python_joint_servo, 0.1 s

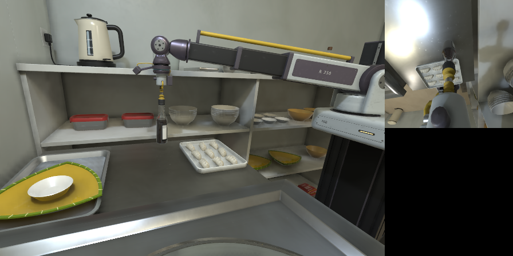R joints 18 96 162 154 0 -96 -18, 802 -248 227, 0 0 -100, 0 -100 0, 0. Torso joints 571. Camera 931 491 330, -32 -90 -28, -94 33 4
arm.servo_j([0.319, 1.683, 0.162, 0.154, 0.000, -1.681, -0.318])
arm.gripper.move(0.000)
torso.move(0.571)

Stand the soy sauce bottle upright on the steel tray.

arm.servo_j([0.311, 1.685, 0.168, 0.160, 0.000, -1.683, -0.310])
